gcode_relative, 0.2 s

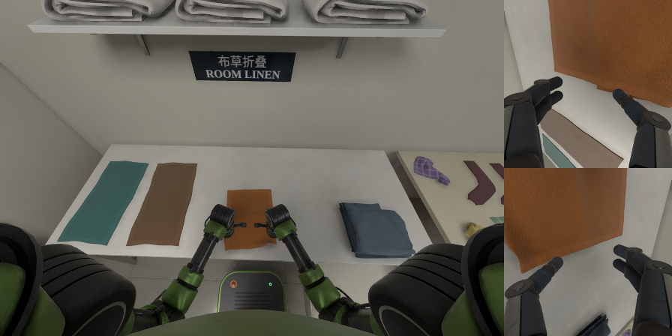R 399 -93 926, 54 1 -84, 84 0 54, 74, tips 0 -46 146, 12 45 147, -12 45 147. L 400 109 926, 54 0 -84, -84 -1 -54, 74, tips 0 46 146, 12 -45 147, -12 -45 147. Base. Head 0 55. Camera 103 0 1802, 57 0 -82, 0 -100 0

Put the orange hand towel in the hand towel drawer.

T1 G91 G1 X21.1 Y0.0 Z-0.1 A0.4 B1.5 C0.0 S79.8
T2 G91 G1 X20.2 Y0.2 Z0.5 A-0.1 B1.5 C-0.1 S79.3
